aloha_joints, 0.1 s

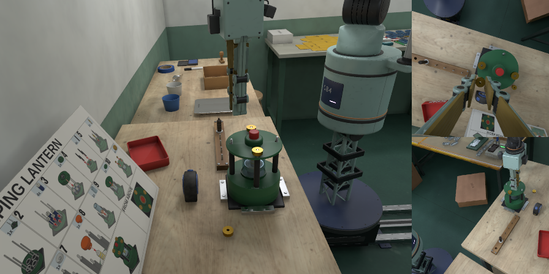R joints -28 39 89 0 52 -142, 772 391 238, -1 -1 -100, 18 98 -1, 23. Torso joints 233. Base. Camera 1049 998 525, -26 -83 -49, -94 33 -6
[-0.487, 0.686, 1.560, -0.006, 0.906, -2.472, 0.13, 0.233, 0.000, 0.000, 0.000]

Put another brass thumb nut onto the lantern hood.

[-0.503, 0.733, 1.495, -0.001, 0.912, -2.768, 0.12, 0.233, 0.000, 0.000, 0.000]
